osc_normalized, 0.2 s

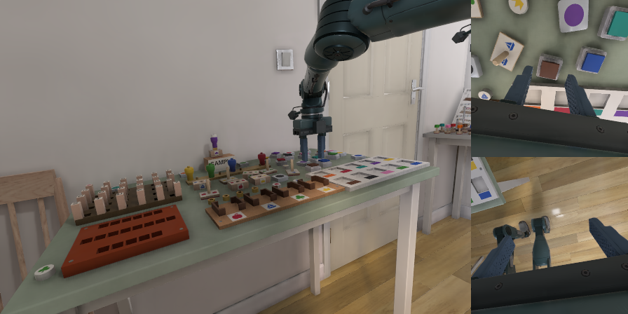R 384 -271 236, 0 0 -100, 0 -100 0, 110. L 605 158 49, 1 0 -100, -11 -99 0, 48. Base. Camera 49 634 211, 92 -35 -20, -37 -92 -10

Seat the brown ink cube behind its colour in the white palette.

[0.000, 0.000, 0.000, 0.000, 0.000, 0.000, -1.00, 0.003, 0.005, -0.100, 0.000, 0.000, 0.000, 0.12, 0.000, 0.000, 0.000]
